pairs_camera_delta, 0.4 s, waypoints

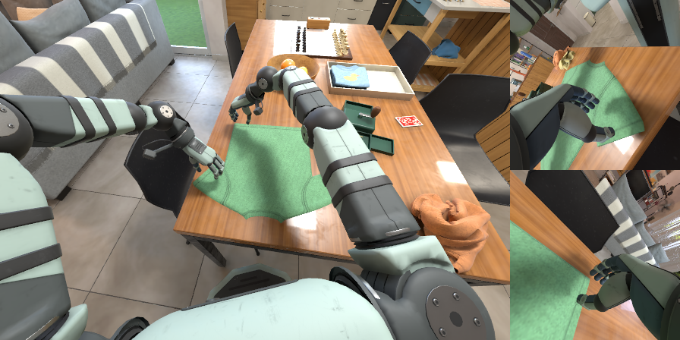R -53 -192 705, 2 53 85, -94 -27 20, 39, tips 13 13 104, 18 65 105, 3 65 105, -10 66 102. L -147 7 566, -1 58 82, -94 -29 20, 48, tips 12 -9 104, 18 -70 106, 4 -70 105, -10 -70 102. Base. Head -12 55. Camera 1266, 0 -57 -82

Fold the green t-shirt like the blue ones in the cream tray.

R: position x=-7 y=+19 z=+26 grip=+1 thumb thumb_x=+0 thumb_y=+0 thumb_z=+0 index index_x=+0 index_y=+0 index_z=+0 middle middle_x=+0 middle_y=+0 middle_z=+0 ring ring_x=+0 ring_y=+0 ring_z=+0 | L: position x=-8 y=+15 z=+28 rotation rx=+0.5 ry=+0.3 rz=+0.4 grip=-1 thumb thumb_x=+0 thumb_y=+0 thumb_z=+0 index index_x=+0 index_y=+0 index_z=+0 middle middle_x=+0 middle_y=+0 middle_z=+0 ring ring_x=+0 ring_y=+0 ring_z=+0 | base forward=+0 left=+0 turn_left=+0.0
